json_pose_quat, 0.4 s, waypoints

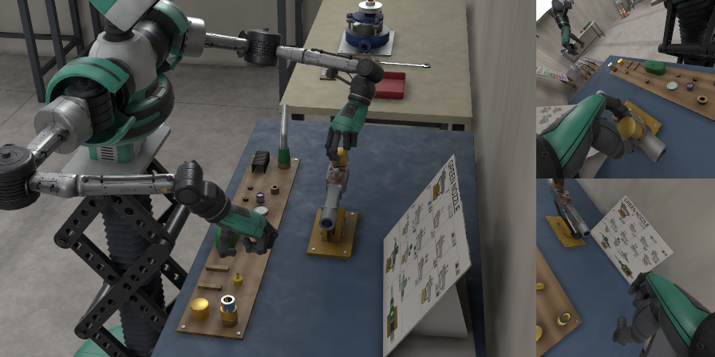R 412 -409 1044, 0 0 -100, 90 43 0, 27, tips 16 17 107, 16 76 107, 6 44 74, -10 40 66, -21 39 60. L 526 129 985, -3 0 -100, 40 92 -1, 39, tips 16 -19 124, 24 -73 126, 6 -73 125, -10 -44 56, -22 -42 51. Base. Camera 731 -1568 1969, -19 83 -53, 98 21 -3
{"right": {"position": [0.412, -0.409, 1.044], "rotation": [0.001, 0.533, 0.846, -0.002], "gripper": 0.027, "thumb": [0.016, 0.017, 0.107], "index": [0.016, 0.076, 0.107], "middle": [0.006, 0.044, 0.074], "ring": [-0.010, 0.040, 0.066], "little": [-0.021, 0.039, 0.060]}, "left": {"position": [0.526, 0.129, 0.985], "rotation": [0.017, -0.202, -0.979, 0.002], "gripper": 0.039, "thumb": [0.016, -0.019, 0.124], "index": [0.024, -0.073, 0.126], "middle": [0.006, -0.073, 0.125], "ring": [-0.010, -0.044, 0.056], "little": [-0.022, -0.042, 0.051]}, "base": [0.000, 0.000, 0.000]}

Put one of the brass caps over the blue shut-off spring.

{"right": {"rotation": [-0.001, 0.530, 0.848, -0.003], "thumb": [0.016, 0.018, 0.107], "ring": [-0.010, 0.041, 0.066]}, "left": {"position": [0.526, 0.131, 0.986], "rotation": [0.009, 0.228, -0.974, 0.012], "gripper": 0.049, "thumb": [0.015, -0.016, 0.124], "index": [0.024, -0.078, 0.126], "middle": [0.006, -0.078, 0.125], "ring": [-0.010, -0.039, 0.062], "little": [-0.021, -0.040, 0.058]}, "base": [0.000, 0.000, -0.001]}
